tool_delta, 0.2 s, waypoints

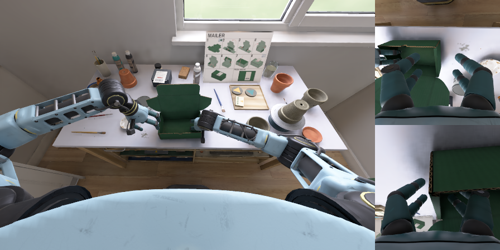R 71 608 349, -3 91 42, -100 -4 1, 44, tips 19 -30 131, 19 30 131, -19 30 131, -19 -30 131. L -172 487 286, 21 97 10, -98 21 4, 64, tips 18 40 131, 19 -40 131, -19 -41 131, -19 40 131. Base. Head 1 60. Camera 1395, 0 86 50, 100 0 0

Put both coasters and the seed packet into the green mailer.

R493500484497504501499t500501499i500500500m500500500r500500500 L500500500500500500501t500500500i500500500m500500500r500500500 B500500500
